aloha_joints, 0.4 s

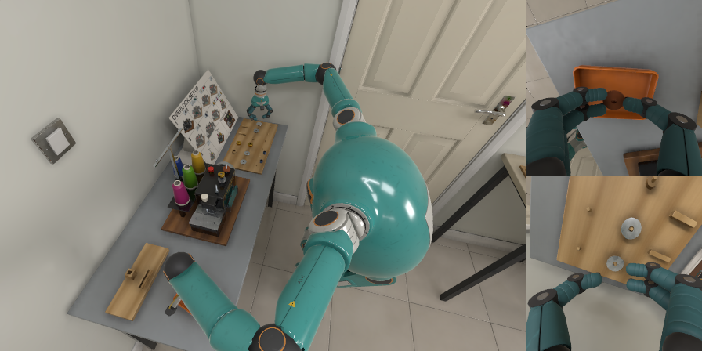R joints 85 92 -68 83 98 -77 -18, 519 -501 55, 0 -1 -100, 87 49 0, 30, tips 0 -24 129, 12 23 131, -12 23 131. L joints 81 107 -67 114 -83 70 17, 421 432 61, 0 1 -100, 98 -22 0, 20, tips 0 20 129, 12 -17 131, -12 -17 131. Torso joints 369. Base. Camera 179 618 918, 17 -64 -75, -95 -30 4
[1.409, 1.860, -1.176, 1.993, -1.443, 1.222, 0.300, 0.16, 0.000, 0.020, 0.129, 0.012, -0.017, 0.131, -0.012, -0.017, 0.131, 1.490, 1.613, -1.186, 1.443, 1.710, -1.349, -0.308, 0.24, 0.000, -0.024, 0.129, 0.012, 0.023, 0.131, -0.012, 0.023, 0.131, 0.369, 0.000, 0.000, 0.000]

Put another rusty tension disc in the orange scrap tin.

[1.331, 1.796, -1.215, 1.965, -1.523, 1.122, 0.324, 0.04, 0.000, 0.016, 0.127, 0.012, -0.015, 0.130, -0.012, -0.015, 0.130, 1.436, 1.578, -1.196, 1.430, 1.690, -1.280, -0.302, 0.23, 0.000, -0.024, 0.129, 0.012, 0.023, 0.131, -0.012, 0.023, 0.131, 0.369, 0.000, 0.000, 0.000]
